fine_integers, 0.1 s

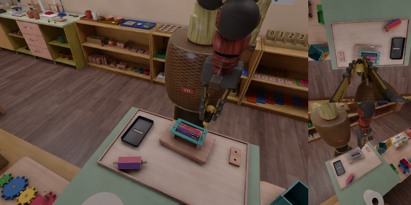R 426 141 933, 0 0 -100, 5 -100 0, 24. Camera 853 170 1312, -67 -36 -65, -47 88 0
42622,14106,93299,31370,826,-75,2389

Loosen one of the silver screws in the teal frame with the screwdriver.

42660,14154,93677,31381,758,-35,1517
